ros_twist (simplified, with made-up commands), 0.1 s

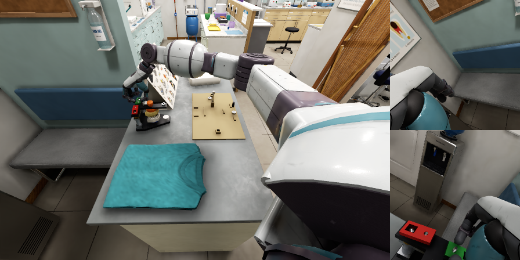R 836 -331 115, -11 9 -99, 68 73 -1, 10, tips 24 36 133, 26 76 135, 9 55 80. L 721 175 467, 1 0 -100, -100 0 -1, 119, tips 22 14 152, 30 -130 154, 6 -130 154. Base. Head -47 45. Camera 168 -59 571, 48 -51 -71, -73 -68 0

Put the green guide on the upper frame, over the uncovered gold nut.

right_twist: {linear: {x: 0.000, y: 0.000, z: 0.000}, angular: {x: 0.00, y: 0.00, z: 0.00}}
right_gripper: {position: 0.012}
right_thumb: {thumb_x: 0.000, thumb_y: 0.000, thumb_z: 0.000}
right_index: {index_x: 0.000, index_y: 0.000, index_z: 0.000}
right_middle: {middle_x: 0.000, middle_y: 0.000, middle_z: 0.000}
left_twist: {linear: {x: 0.000, y: 0.000, z: 0.000}, angular: {x: 0.00, y: 0.00, z: 0.00}}
left_gripper: {position: 0.119}
left_thumb: {thumb_x: 0.000, thumb_y: 0.000, thumb_z: 0.000}
left_index: {index_x: 0.000, index_y: 0.000, index_z: 0.000}
left_middle: {middle_x: 0.000, middle_y: 0.000, middle_z: 0.000}
cmd_vel: {linear: {x: 0.000, y: 0.000}, angular: {z: 0.00}}
head: {pan: 0.00, tilt: 0.00}
